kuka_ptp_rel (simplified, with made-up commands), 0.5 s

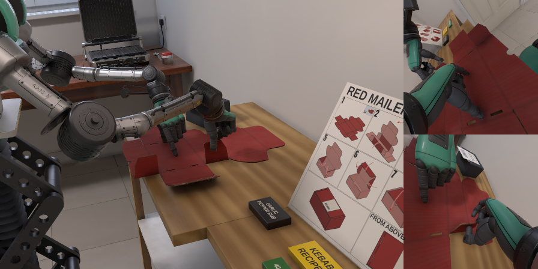R joints 41 22 -43 74 60 -55 -34, 562 -54 42, 6 6 -100, 53 84 8, 15, tips 17 26 107, 17 69 108, 6 44 74, -10 40 66, -22 39 60. L joints 34 33 -46 88 73 -64 -59, 454 74 13, 7 -1 -100, -5 100 -2, 72, tips 13 14 122, 14 -102 125, 6 -43 73, -10 -41 65, -21 -39 59. Torso joints 304. Base. Camera 199 -1184 543, 25 90 -36, 95 -30 -8

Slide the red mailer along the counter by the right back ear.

R: PTP_REL {A1 6.06, A2 -2.49, A3 -1.05, A4 -11.15, A5 10.89, A6 -8.08, A7 -27.09}
R: GRIP(13.1)
R: SET_thumb({thumb_x -0.3, thumb_y 2.8, thumb_z -1.1})
R: SET_index({index_x 1.0, index_y -9.3, index_z 0.3})
R: SET_middle({middle_x 0.0, middle_y 0.0, middle_z 1.0})
R: SET_ring({ring_x 0.0, ring_y -0.1, ring_z 0.6})
R: SET_little({little_x 0.8, little_y 0.0, little_z 0.0})
L: PTP_REL {A1 0.00, A2 0.00, A3 -0.03, A4 0.08, A5 -0.07, A6 0.00, A7 0.09}
L: GRIP(56.7)
